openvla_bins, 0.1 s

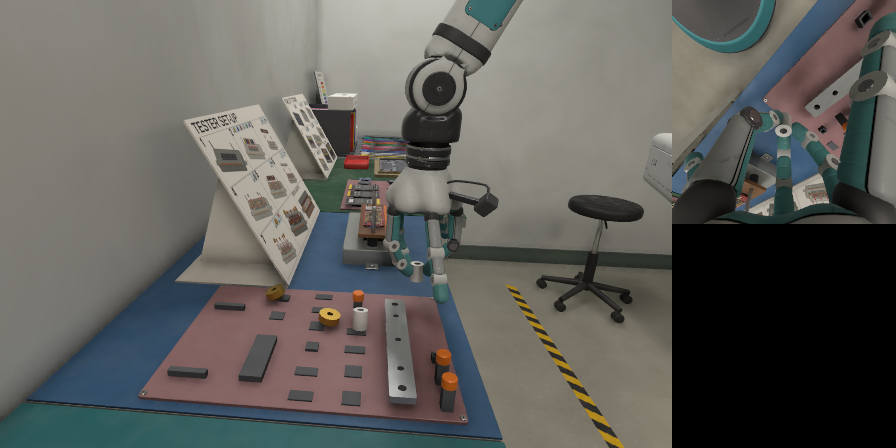R 121 61 631, -2 94 33, -97 -11 23, 15, tips 0 -15 147, 112 -36 130, 9 12 147, -10 13 149, -113 -37 129. Camera 322, 2 -95 -32

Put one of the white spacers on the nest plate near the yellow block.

124 114 136 128 128 128 1 128 128 128 128 128 128 128 128 128 128 128 128 128 128 128
